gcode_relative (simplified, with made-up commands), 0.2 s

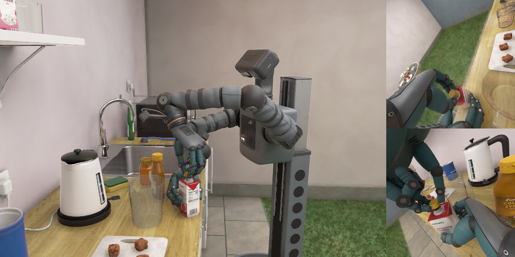R 451 276 52, 1 87 -48, 100 -1 0, 45, tips 16 14 125, 21 73 125, 4 76 125, -12 75 122, -28 71 109. L 451 275 134, 0 0 -100, 47 -88 0, 15, tips 15 -32 124, 24 -63 125, 6 -63 125, -10 -43 55, -22 -42 51. Camera 700 1120 474, -29 -93 -23, -95 30 0

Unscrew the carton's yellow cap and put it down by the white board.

T1 G91 G1 X0.0 Y0.0 Z0.0 A0.0 B0.0 C0.0 S30.1
T2 G91 G1 X0.0 Y0.0 Z0.0 A0.0 B0.0 C0.0 S0.3
T2 M100 (thumb) 0.9 -0.5 0.2
